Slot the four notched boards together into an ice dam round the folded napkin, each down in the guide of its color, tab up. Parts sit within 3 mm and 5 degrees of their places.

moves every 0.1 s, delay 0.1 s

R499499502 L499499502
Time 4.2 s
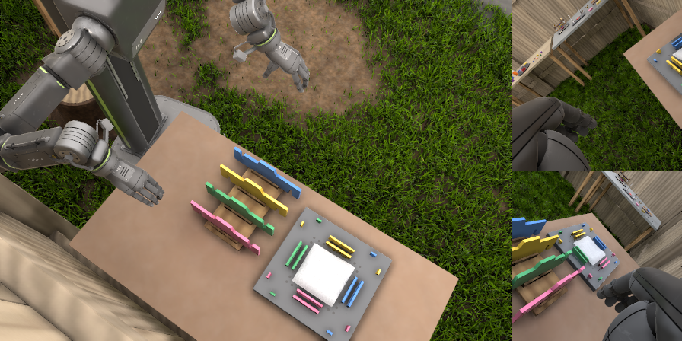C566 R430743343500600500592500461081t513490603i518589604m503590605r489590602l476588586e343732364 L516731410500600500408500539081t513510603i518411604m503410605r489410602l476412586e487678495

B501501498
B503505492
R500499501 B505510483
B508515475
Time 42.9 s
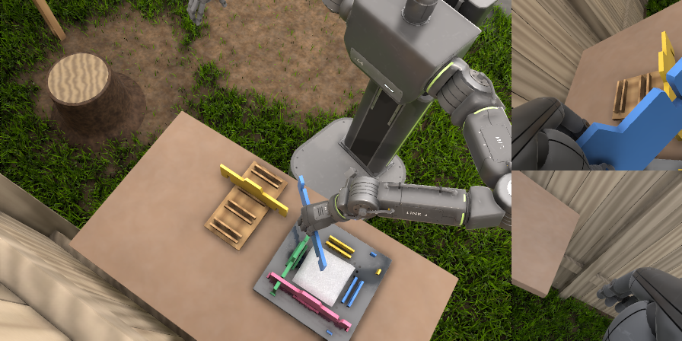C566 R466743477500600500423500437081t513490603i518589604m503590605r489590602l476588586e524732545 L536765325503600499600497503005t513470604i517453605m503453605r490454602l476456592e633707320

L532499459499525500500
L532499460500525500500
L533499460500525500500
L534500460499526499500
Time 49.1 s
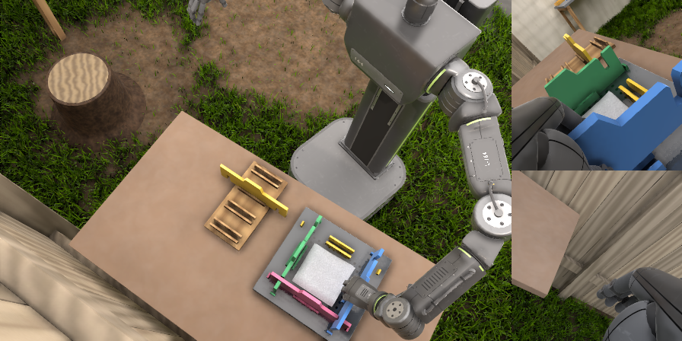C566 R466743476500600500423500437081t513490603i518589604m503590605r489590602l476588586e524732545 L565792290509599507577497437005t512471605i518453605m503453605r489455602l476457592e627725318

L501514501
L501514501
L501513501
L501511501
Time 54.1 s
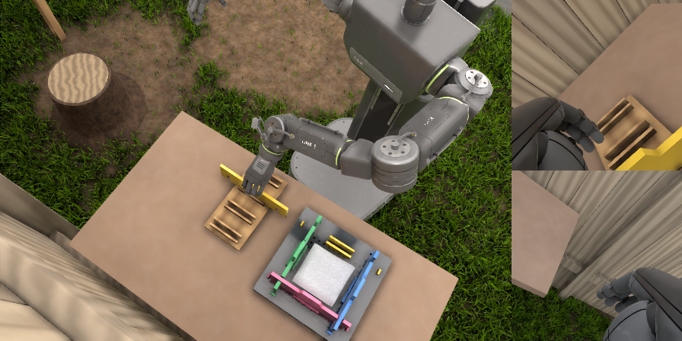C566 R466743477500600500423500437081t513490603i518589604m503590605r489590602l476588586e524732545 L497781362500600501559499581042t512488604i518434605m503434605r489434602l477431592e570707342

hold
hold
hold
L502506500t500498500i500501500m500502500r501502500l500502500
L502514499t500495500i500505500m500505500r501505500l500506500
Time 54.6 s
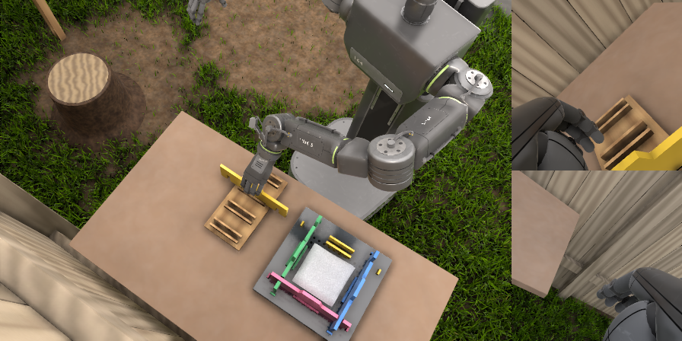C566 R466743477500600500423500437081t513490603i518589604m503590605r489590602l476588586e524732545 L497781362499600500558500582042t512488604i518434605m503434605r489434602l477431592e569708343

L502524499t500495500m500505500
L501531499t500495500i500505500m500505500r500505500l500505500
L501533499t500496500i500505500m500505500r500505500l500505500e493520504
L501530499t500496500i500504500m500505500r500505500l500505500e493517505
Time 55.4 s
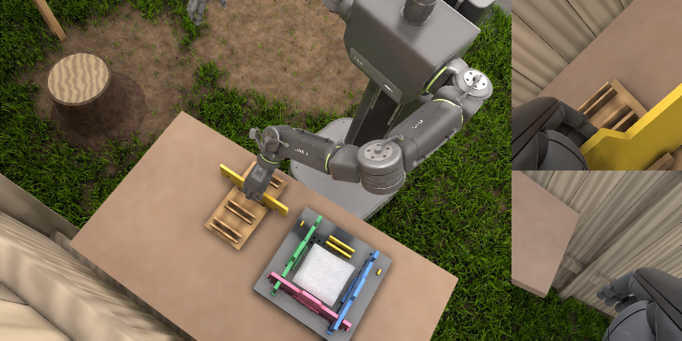C566 R466743477500600500423500437081t513490603i518589604m503590605r489590602l476588586e524732545 L497797362500600501558500582020t513478604i518445605m503446605r490446602l477445592e567717344

L501501500t500496500i500505500m500505500r500505500l500505500
Lt500495500i500505500m500506500r500505500l500505500
Lt500495500i500505500m500506500r500505500l500505500
Lt500495500i500505500m500506500r500505500l500505500
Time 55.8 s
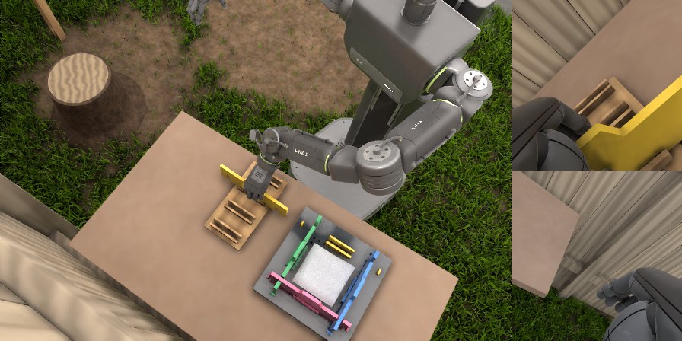C566 R466743477500600500423500437081t513490603i518589604m503590605r489590602l476588586e524732545 L497798362499600500558500582009t513473605i518451605m503453606r490452602l477451592e567717344

Lt500500499i500505500m500501499r500505500l500505500
Li500505500r500500499l500503500
Lt501492498i500501499m501503499r500502499l500504500
Lt501486497i499502498m501505499
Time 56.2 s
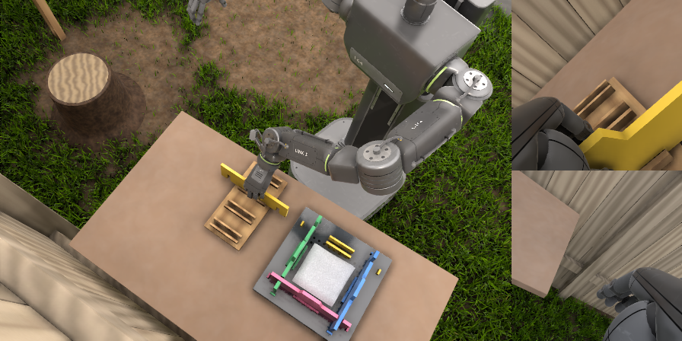C566 R466743477500600500423500437081t513490603i518589604m503590605r489590602l476588586e524732545 L497798362499600500558500582007t513474604i518455606m503454605r490455602l477456592e567717344

Lt501483496i499504498l501501500
Lm500505498l501502499
L501494500500500500500t501485495i500505498r500503499
L501485500l501502499
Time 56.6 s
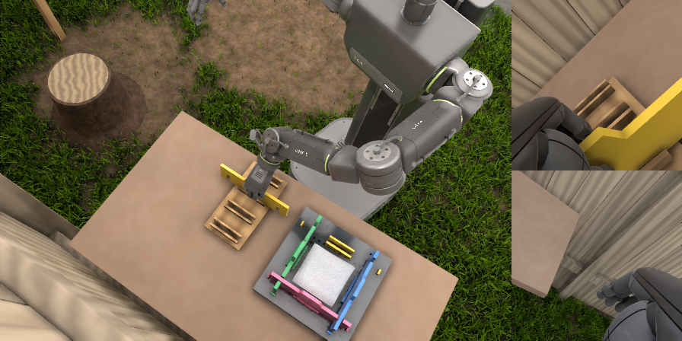C566 R466743477500600500423500437081t513490603i518589604m503590605r489590602l476588586e524732545 L497798362500600501558500582005t513472605i517455605m503455606r489455603l476457592e567717344

L501470499
L502454499
L506442497e512464495
L512435493e519457492
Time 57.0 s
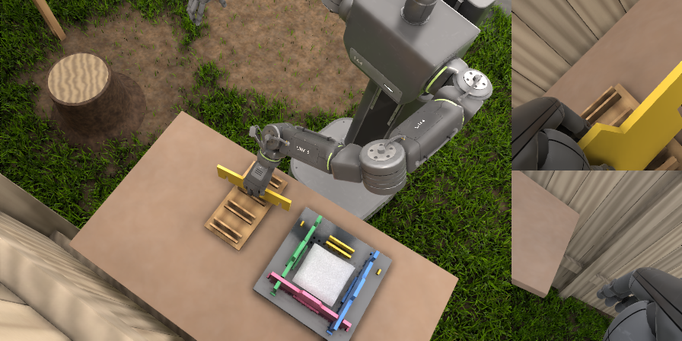C566 R466743477500600500423500437081t513490603i518589604m503590605r489590602l476588586e524732545 L497788362499600501558500582004t514471605i518453605m503455606r489457602l477458591e569710342

L524438486500501500500e529450489
L538449476501502499500t499487496m500506497e542455481
L550463468e553466473
L558477462502502499500e561479468
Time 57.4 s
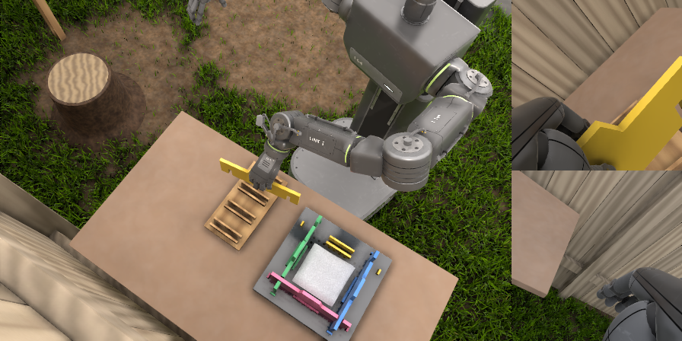C566 R466743477500600500423500437081t513490603i518589604m503590605r489590602l476588586e524732545 L504770357499600501559500581004t514471605i518453605m503455606r489457602l477458591e581696337

L562488459502503499500e567489467
L564495458502503498500e571497469
L564498458502503498500e575508471
L564500458502503498500
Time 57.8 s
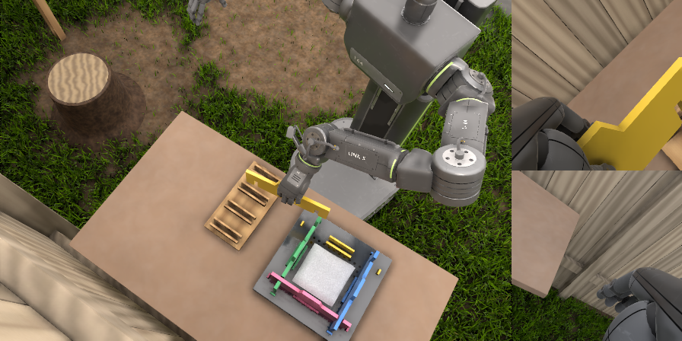C566 R466743476500600500423500436081t513490603i518589604m503590605r489590602l476588586e524732545 L524765344500600503561498579004t514471605i518453605m502456606r489457602l477458591e604694326

L564501457502503498500
L564503457502503498500t498487496l500499500
L561508458502503498500
L556516462e572539498
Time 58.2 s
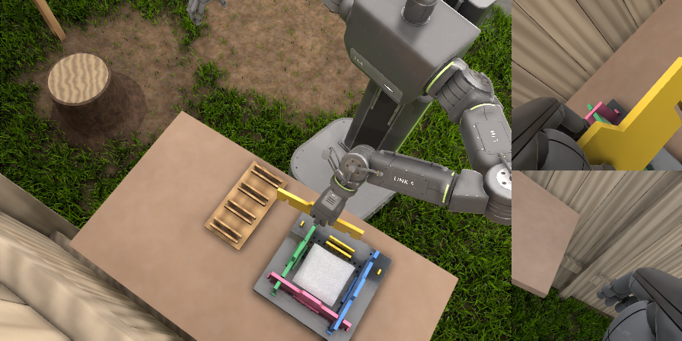C566 R466743477500600500423500437081t513490603i518589604m503590605r489590602l476588586e524732545 L544766330502600505564495577004t513471605i518453605m502456606r489457602l478458591e631701321

L545523470501502499500e555540501
L531528479e536535501
L518524489e518523501
L508515495e508513500
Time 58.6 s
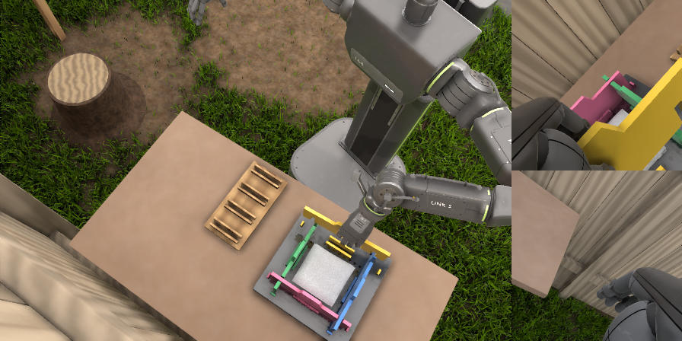C566 R466743476500600500423500437081t513490603i518589604m503590605r489590602l476588586e524732545 L558773321503600506566494575004t513471605i518453605m502456606r489457602l478458591e645712321

Lt497487495m501507496
hold
hold
hold
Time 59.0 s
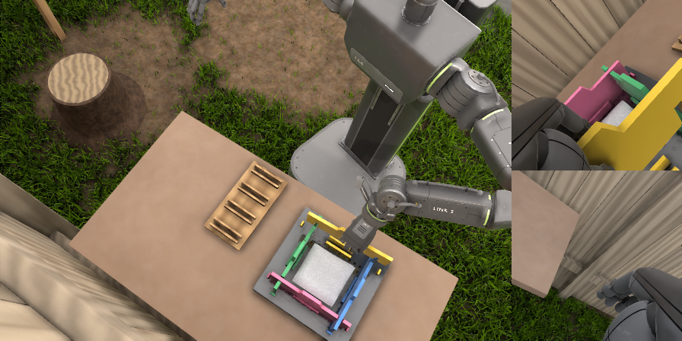C566 R466743476500600500423500437081t513490603i518589604m503590605r489590602l476588586e524732545 L559776320503600506566494575004t513471605i518453605m502456606r489457602l478458591e646714321

L502501502499502503500
L502503503497503505500
L503510503497503505500
L502516503
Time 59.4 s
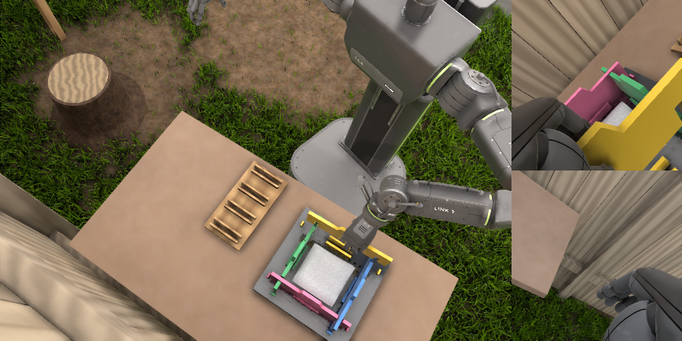C566 R466743476500600500423500437081t513490603i518589604m503590605r489590602l476588586e524732545 L559776320500600504567497574004t513471605i518453605m502456606r489457602l478458591e648715322

L501520502
L501520501
L501517500e497510499
L501512500
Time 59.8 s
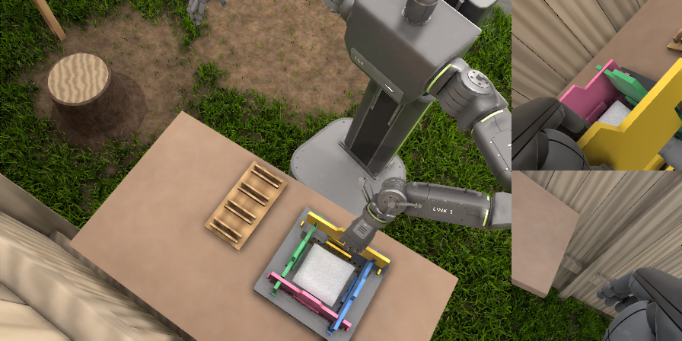C566 R466743476500600500423500437081t513490603i518589604m503590605r489590602l476588586e524732545 L559783321498600503568499573004t513471605i518453605m502456606r489457602l478458591e647718321

L501507500
hold
hold
hold
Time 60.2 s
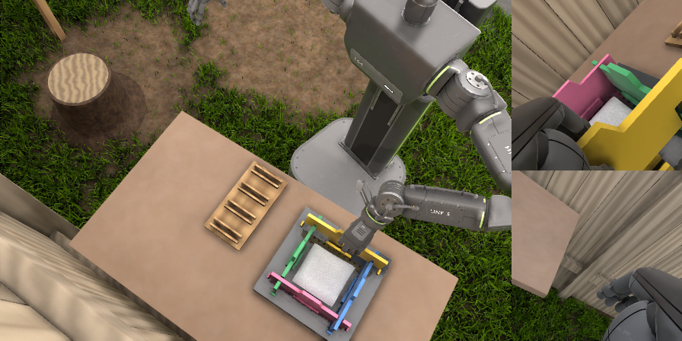C566 R466743476500600500423500437081t513490603i518589604m503590605r489590602l476588586e524733545 L559786321498600503568499573004t513471605i518453605m502456606r489457602l478458591e647719321

L501499501
Lt497488496m502507496
L501500501
L501501500
L501505500500501501500
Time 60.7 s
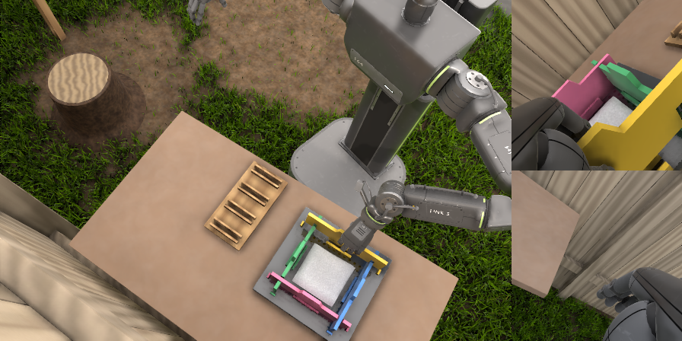C566 R466743476500600500423500437081t513490603i518589604m503590605r489590602l476588586e524733545 L559786321498600503568499573004t513472605i518454605m504456605r489457602l478458591e647719321

L501510500
L501514501
L501516501500500500500
L501516501
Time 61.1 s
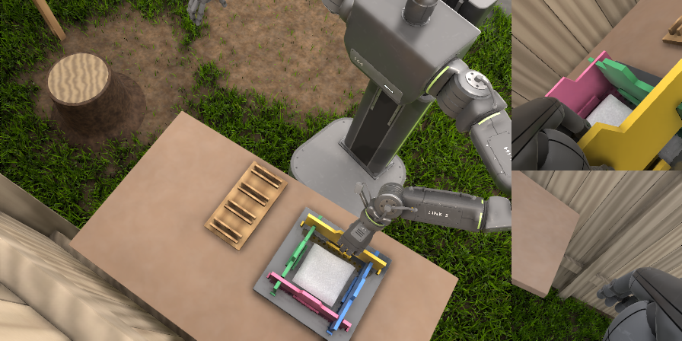C566 R466743476500600500423500437081t513490603i518589604m503590605r489590602l476588586e524733545 L559790321498600503569499573004t513472605i518454605m504456605r489457602l478458591e646720321

L501516501
L501514501
L501512500
L501508500
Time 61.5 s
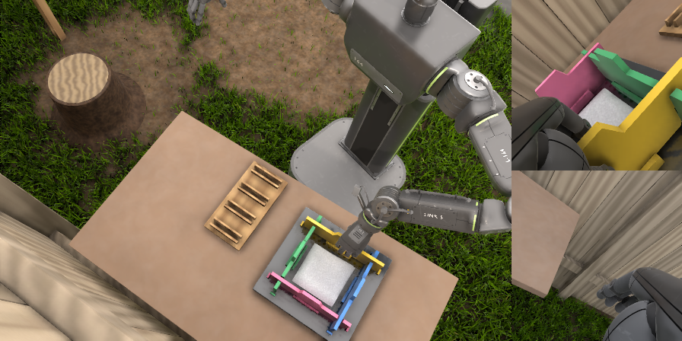C566 R466743476500600500423500437081t513490603i518589604m503590605r489590602l476588586e524733545 L559795321498600503568499573004t513472605i518454605m504456605r489457602l478458591e645722320

hold
L501501501
L501500501
hold
hold
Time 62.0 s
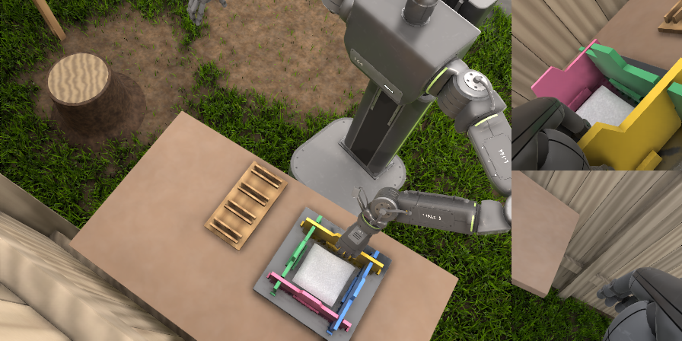C566 R466743476500600500423500437081t513490603i518589604m503590605r489590602l476588586e524733545 L559796321498600503568499573007t513473605i518453606m504455606r489457603l478457591e644722320

L501499501t498494498i500503499m500504498
L501498501t500501500i500501500m500501500r500500501
Li500499500m500499500r500499500l500499500
Lt500501500i500498500m500498500r500498500l500498500
Lt500502500i500498500m500498500r500497499l500497500
L501499500t500503500i500497500m500497500r500497500l500497500
Lt500507500i500492500m500490500r500488500l499489500
Lt500511499i500487499m500486499r500484500l499485501
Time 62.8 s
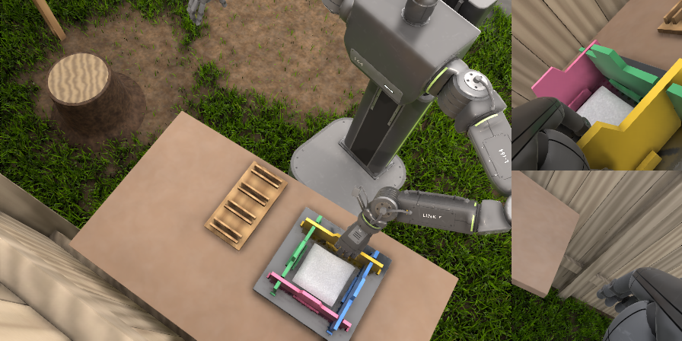C566 R466743477500600500423500437081t513490603i518589604m503590605r489590602l476588586e524733545 L559796321498600503568499573015t513477605i518448606m504450606r489451602l477452591e644722320

Lt500513499i500485499m500487499r500482500l499484501
L501499500t500508500i500490500m500489500l500488500
L501492500l500491499
L501483500
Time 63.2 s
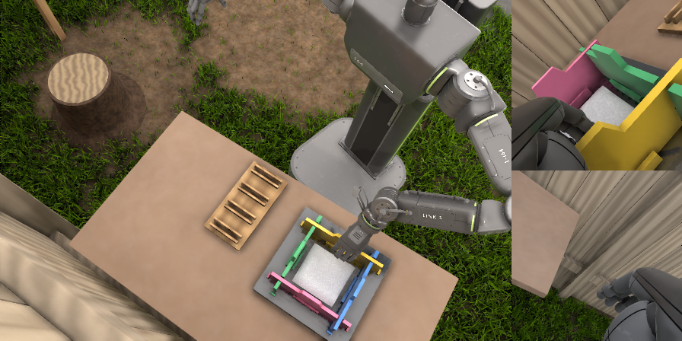C566 R466743476500600500423500437081t513490603i518589604m503590605r489590602l476588586e524733545 L559795321498600503568499573041t513488605i518434605m504435605r489434602l477434592e645722320

L501468500l500497500
L501455500e510487504
L504446504e515484505
L507444508
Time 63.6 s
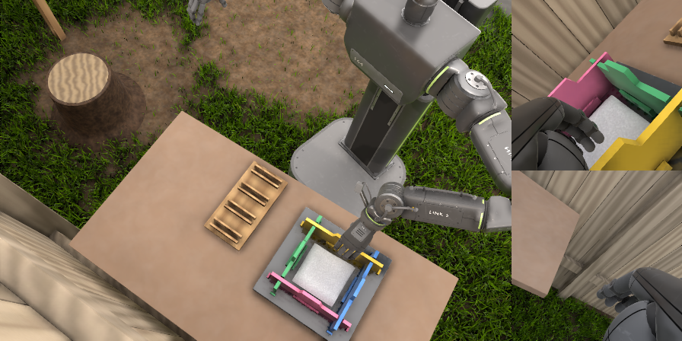C566 R466743476500600500423500437081t513490603i518589604m503590605r489590602l476588586e524732545 L559783321498600503568500573042t513488605i518433605m504434606r489433602l477431592e648719322

L513456513
L516472517
L514486515
hold
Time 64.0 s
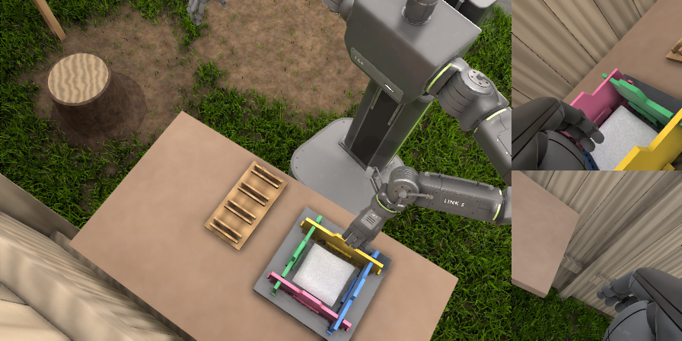C566 R466743477500600500423500437081t513490603i518589604m503590605r489590602l476588586e524732545 L563771325498600503568500573042t513488605i518433605m504434606r489433602l477431592e654717324

hold
L502500501
hold
hold
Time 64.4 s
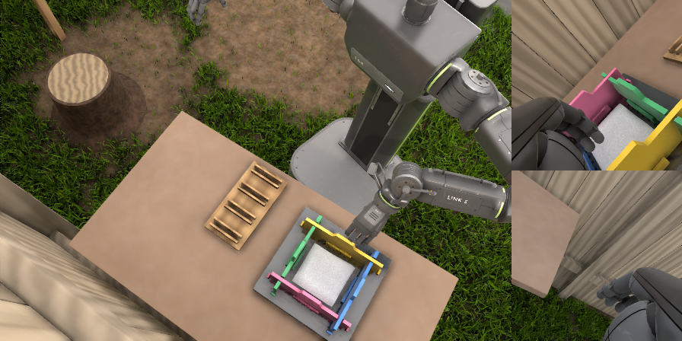C566 R466743476500600500423500437081t513490603i518589604m503590605r489590602l476588586e524732545 L564771326498600503568499573042t513488605i518433605m504434606r489433602l477431592e654717324

hold
hold
hold
hold
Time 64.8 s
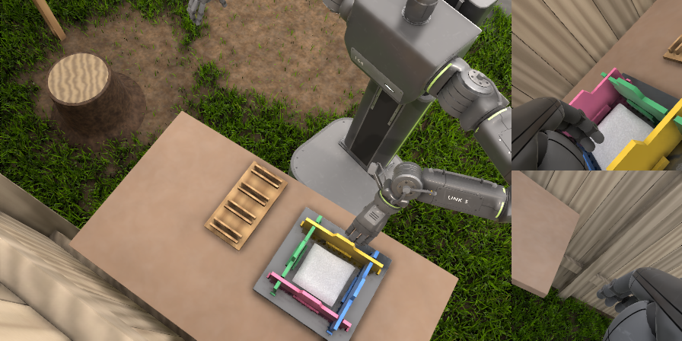C566 R466743476500600500423500437081t513490603i518589604m503590605r489590602l476588586e524732545 L564771326498600503568499573042t513488605i518433605m504434606r489433602l477431592e655717324

hold
hold
hold
hold
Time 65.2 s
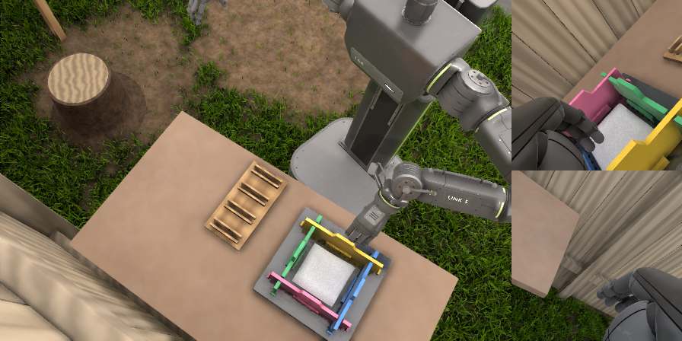C566 R466743476500600500423500437081t513490603i518589604m503590605r489590602l476588586e524732545 L564771326498600503568499573042t513488605i518433605m504434606r489433602l477431592e654717324

done
